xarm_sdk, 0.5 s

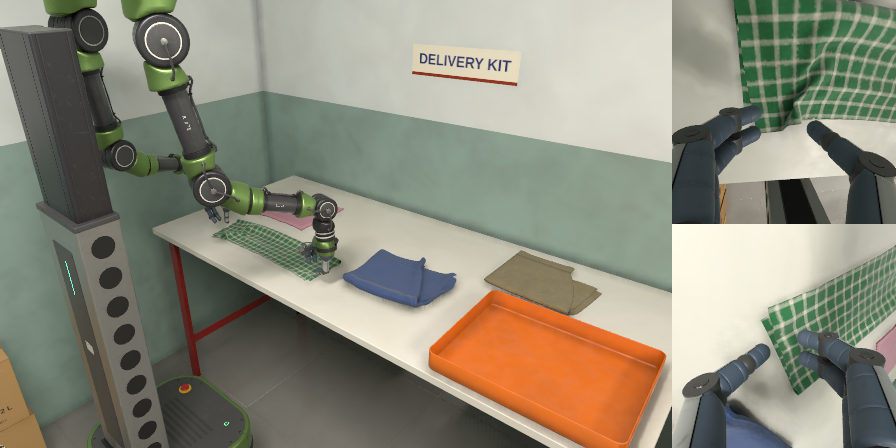R 450 -324 859, 15 52 -84, 23 81 54, 27, tips 0 -22 145, 12 21 146, -12 21 146. L 449 183 874, 9 -18 -98, 4 -98 19, 45, tips 0 31 145, 12 -30 146, -12 -30 146. Base. Camera -575 -1377 1704, 66 62 -43, 67 -74 -2
right.set_servo_cartesian([449.7, -324.1, 858.8, 147.5, 0.1, 164.3])
right.set_gripper_position(179)
right.move_thumb(0.0, -22.3, 145.1)
right.move_index(11.5, 21.4, 146.1)
right.move_middle(-11.5, 21.2, 146.1)
left.set_servo_cartesian([448.8, 182.6, 873.9, 169.1, -4.8, 3.4])
left.set_gripper_position(300)
left.move_thumb(0.0, 31.5, 145.1)
left.move_index(11.5, -30.0, 146.5)
left.move_middle(-11.5, -30.3, 146.4)
base.move(0.0, 0.0, 0.0)

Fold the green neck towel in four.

right.set_servo_cartesian([448.2, -328.2, 899.0, 151.7, -0.1, 157.3])
right.move_thumb(0.0, -22.2, 145.2)
right.move_index(11.5, 22.3, 146.2)
right.move_middle(-11.5, 21.1, 146.1)
left.set_servo_cartesian([462.7, 174.3, 905.8, 169.0, -4.7, 3.4])
left.set_gripper_position(298)
left.move_thumb(0.0, 32.0, 145.1)
left.move_index(11.5, -29.9, 146.6)
left.move_middle(-11.5, -30.7, 146.1)
